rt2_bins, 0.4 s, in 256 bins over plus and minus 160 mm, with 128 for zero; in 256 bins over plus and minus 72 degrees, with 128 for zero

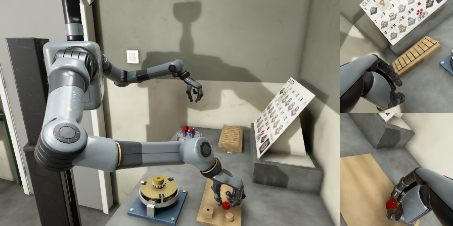R 503 -417 36, 0 0 -100, 99 -15 0, 23, tips 17 27 124, 25 67 125, 6 65 125, -13 40 67. L 625 254 205, 0 1 -100, -86 51 0, 13, tips 17 -32 124, 25 -62 124, 6 -61 124, -13 -40 66. Base. Camera 194 -963 524, 22 93 -30, 97 -23 -1

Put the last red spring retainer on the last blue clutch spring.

0 128 128 123 128 128 128 250 128 132 127 128 126 127 128 126 127 128 128 127 128 128 128 128 128 128 221 128 128 128 128 128 128 128 128 128 128 128 128 128 128 128
